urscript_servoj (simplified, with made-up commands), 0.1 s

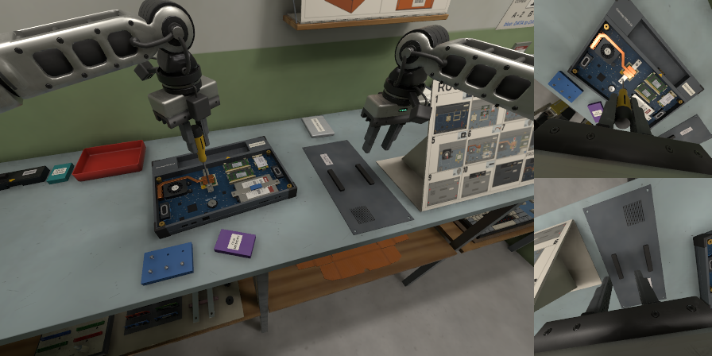R joints 86 44 -83 76 -94 93 22, 533 -276 977, 0 0 -100, -17 98 0, 40. L joints 93 30 -87 85 -89 96 104, 499 132 1019, 0 1 -100, 75 -66 0, 21. Torso joints 433. Base. Camera 120 -2 1307, 69 -2 -72, -3 -100 0
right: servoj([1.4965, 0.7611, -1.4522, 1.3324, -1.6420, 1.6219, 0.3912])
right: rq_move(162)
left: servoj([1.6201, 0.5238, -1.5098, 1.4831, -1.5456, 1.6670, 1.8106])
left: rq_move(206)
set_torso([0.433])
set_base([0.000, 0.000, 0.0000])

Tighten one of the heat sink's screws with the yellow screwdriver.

left: servoj([1.6150, 0.5243, -1.5121, 1.4889, -1.5489, 1.6618, 1.8331])
left: rq_move(255)
set_base([0.000, 0.000, 0.0002])
